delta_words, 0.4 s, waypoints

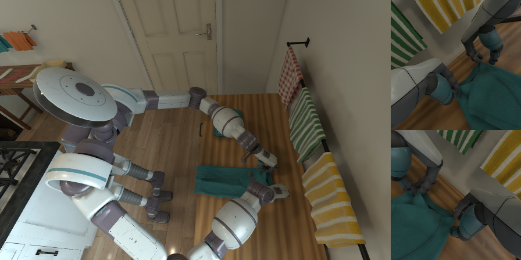R 294 1061 299, 3 100 1, 98 -3 18, 29, tips 21 33 153, 30 83 155, 6 83 155. L 281 1049 451, 5 100 -2, -94 6 34, 0, tips 22 -54 150, 29 -71 154, 6 -68 153. Base. Camera 1886, -10 81 58, 99 12 0

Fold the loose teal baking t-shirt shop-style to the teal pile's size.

R right 0 open 15t500492500i500507500m500508500 L right 0t504473487i500521491m501507497 B500500500
